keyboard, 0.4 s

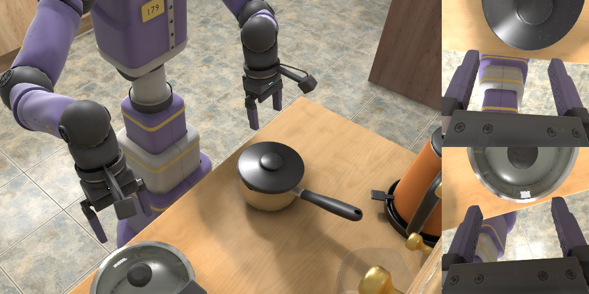R -154 559 378, 16 97 -21, -80 0 -60, 68. L 90 596 666, 13 98 -12, -66 0 -75, 68. Camera 789, 0 72 69, 100 1 0

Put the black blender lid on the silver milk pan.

esc
